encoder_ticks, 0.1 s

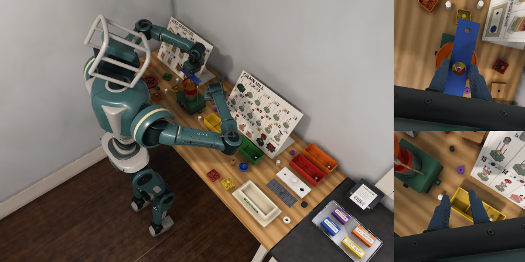R joints 74 45 -79 112 -111 67 22, 489 -101 199, 34 34 -88, 71 -71 0, 31. L joints 101 18 -102 86 -86 100 156, 484 106 250, 0 32 -95, 100 0 0, 33. Torso joints 492. Base. Camera -276 -902 1371, 38 48 -79, 78 -63 0
2885,2563,1155,3319,785,2809,2295,31,3201,2250,890,3027,1070,3181,3823,33,492,0,0,2048

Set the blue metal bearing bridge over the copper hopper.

2885,2563,1155,3319,785,2809,2295,31,3187,2250,882,3029,1058,3167,3827,0,492,0,0,2048
